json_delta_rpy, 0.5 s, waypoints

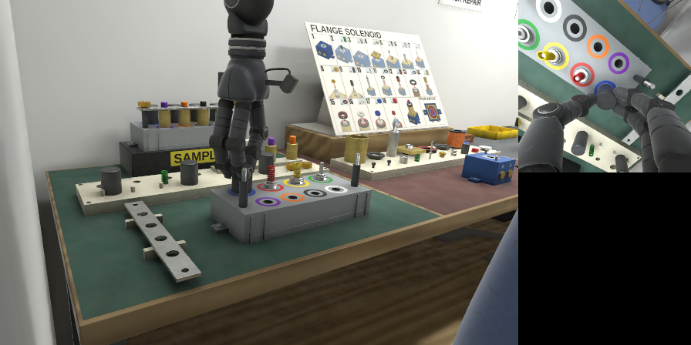R 594 80 99, 0 0 -100, -55 84 0, 25, tips 0 -24 176, 15 24 178, -15 23 178. Base. Camera 55 386 268, 81 -51 -28, -52 -85 4

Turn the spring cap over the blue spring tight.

{"arm": {"position": {"x": -3.2, "y": -0.6, "z": 2.0}, "rotation": {"roll": -0.2, "pitch": 0.0, "yaw": -55.8}, "grip": 0.07, "thumb": {"thumb_x": 0.0, "thumb_y": 13.8, "thumb_z": -5.5}, "index": {"index_x": 0.0, "index_y": -10.8, "index_z": -3.5}, "middle": {"middle_x": 0.0, "middle_y": -10.6, "middle_z": -3.5}}}
